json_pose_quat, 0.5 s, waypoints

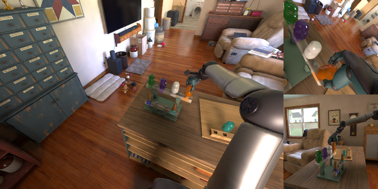R 697 124 234, -4 -4 -100, 92 38 -5, 49, tips 16 14 125, 24 78 126, 6 79 125, -10 40 63, -21 40 56. Base. Camera 18 188 735, 66 30 -69, 41 -91 0
{"arm": {"position": [0.697, 0.124, 0.234], "rotation": [0.006, -0.554, -0.832, 0.027], "gripper": 0.049, "thumb": [0.016, 0.014, 0.125], "index": [0.024, 0.078, 0.126], "middle": [0.006, 0.079, 0.125], "ring": [-0.010, 0.040, 0.063], "little": [-0.021, 0.040, 0.056]}, "base": [0.000, 0.000, 0.000]}

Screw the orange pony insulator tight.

{"arm": {"position": [0.699, 0.122, 0.238], "rotation": [0.007, -0.190, -0.982, 0.016], "gripper": 0.028, "thumb": [0.015, 0.022, 0.124], "index": [0.023, 0.071, 0.125], "middle": [0.006, 0.073, 0.125], "ring": [-0.010, 0.040, 0.066], "little": [-0.021, 0.039, 0.060]}}
